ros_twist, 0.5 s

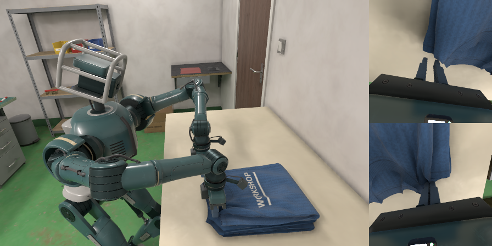R 528 -121 856, 0 0 -100, 39 -92 0, 2. L 435 59 865, 1 2 -100, 38 -92 -1, 17. Base. Camera 654 -660 1467, -33 83 -44, 94 35 -6

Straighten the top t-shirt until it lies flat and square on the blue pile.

right_twist: {linear: {x: 0.000, y: 0.000, z: 0.000}, angular: {x: 0.00, y: 0.00, z: 0.00}}
right_gripper: {position: 0.000}
left_twist: {linear: {x: 0.002, y: -0.008, z: 0.024}, angular: {x: 0.00, y: 0.00, z: 0.00}}
left_gripper: {position: 0.027}
cmd_vel: {linear: {x: 0.000, y: 0.000}, angular: {z: 0.000}}
